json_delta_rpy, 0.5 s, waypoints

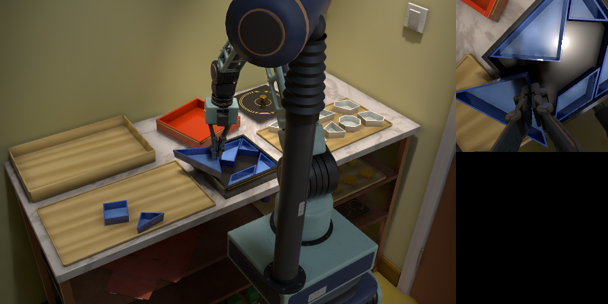R 487 -45 914, 3 8 -100, -42 -90 -8, 2. Base. Camera -622 629 1830, 69 -44 -58, -54 -84 1

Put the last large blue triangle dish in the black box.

{"arm": {"position": {"x": -26.9, "y": -42.7, "z": -8.7}, "rotation": {"roll": 0.0, "pitch": 0.3, "yaw": -18.8}, "grip": 0.00}, "base": {"forward": -0.1, "left": -0.1, "turn_left": 0.0}}
